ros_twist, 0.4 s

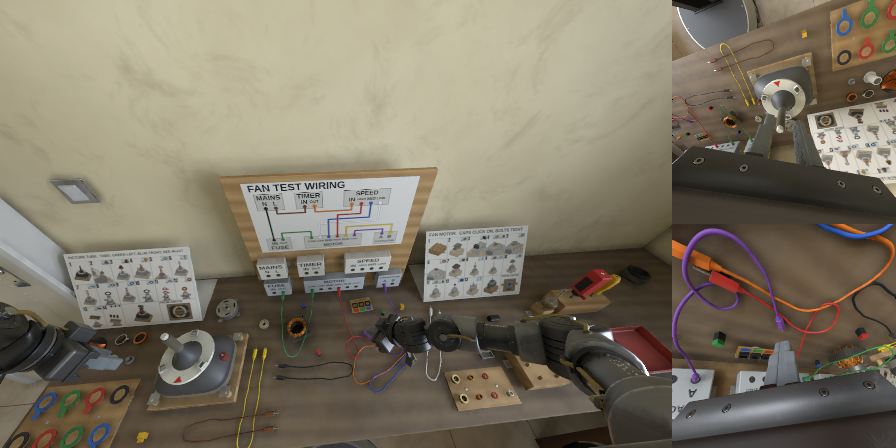R 455 -156 67, 41 40 -82, -70 71 0, 0. L 326 449 352, 17 -10 -98, 47 88 -1, 28. Base. Camera 134 -6 864, 74 -6 -67, -7 -100 0

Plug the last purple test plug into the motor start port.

right_twist: {linear: {x: 0.011, y: 0.009, z: -0.006}, angular: {x: 0.00, y: 0.00, z: 0.00}}
right_gripper: {position: 0.000}
left_twist: {linear: {x: 0.000, y: 0.000, z: 0.000}, angular: {x: 0.00, y: 0.00, z: 0.00}}
left_gripper: {position: 0.028}
cmd_vel: {linear: {x: 0.000, y: 0.000}, angular: {z: 0.000}}
